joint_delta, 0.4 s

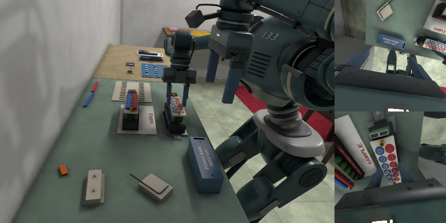R joints 70 31 -72 125 -100 94 -1, 333 -42 84, 0 20 -98, -100 0 0, 45. L joints 123 61 -90 129 -59 101 -108, 301 218 251, 0 0 -100, 0 -100 0, 110. Torso joints 325. Base. Camera 488 665 417, -16 -87 -46, -99 12 11

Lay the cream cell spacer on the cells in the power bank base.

R499500499500499499499515
